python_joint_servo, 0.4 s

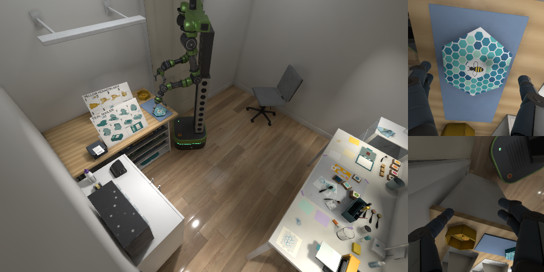R joints -34 -23 114 -39 -64 -107, 368 -104 961, 14 9 -98, -88 46 -9, 80, tips 0 -50 145, 12 48 147, -12 48 146. L joints 15 -20 106 -22 -51 -145, 373 330 919, 0 0 -100, 75 66 0, 126, tips 0 86 139, 12 -84 141, -12 -84 141. Torso joints 827. Base. Camera 256 1865 2278, -17 -63 -76, -99 14 10
right.servo_j([-0.589, -0.401, 1.983, -0.674, -1.124, -1.866])
right.gripper.move(0.080)
right.move_thumb(0.000, -0.050, 0.145)
right.move_index(0.012, 0.048, 0.147)
right.move_middle(-0.012, 0.048, 0.146)
left.servo_j([0.255, -0.344, 1.846, -0.377, -0.896, -2.535])
left.gripper.move(0.126)
left.move_thumb(0.000, 0.086, 0.139)
left.move_index(0.012, -0.084, 0.141)
left.move_middle(-0.012, -0.084, 0.141)
torso.move(0.827)
base.move(0.000, 0.000, 0.000)

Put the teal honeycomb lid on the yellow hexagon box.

right.move_middle(-0.012, 0.048, 0.147)
left.servo_j([0.256, -0.327, 1.738, -0.402, -0.805, -2.501])
left.move_index(0.012, -0.083, 0.141)
left.move_middle(-0.012, -0.083, 0.141)
